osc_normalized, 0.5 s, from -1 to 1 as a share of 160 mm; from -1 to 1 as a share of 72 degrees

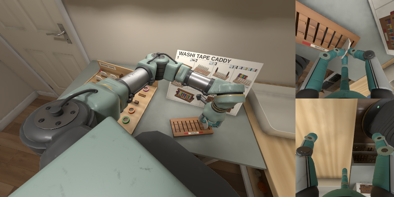R 303 -470 150, 0 0 -100, 0 100 0, 142, tips 0 -82 147, 71 41 147, -71 41 147. L 479 2 70, 14 -2 -99, 96 26 12, 10, tips 0 15 147, 6 -4 145, -14 -8 147. Base. Head 42 52. Camera 81 47 594, 46 41 -78, 66 -75 0

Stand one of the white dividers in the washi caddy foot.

[0.000, 0.000, 0.000, 0.000, 0.000, 0.000, -1.00, 0.000, 0.000, 0.000, 0.000, 0.000, 0.000, 0.000, 0.000, 0.000, 0.000, -0.002, -0.028, -0.016, 0.025, 0.000, 1.00, 0.000, 0.000, 0.000, 0.000, 0.000, 0.000, 0.000, 0.000, 0.000, 0.000, 0.000, 0.000, 0.000, 0.000]
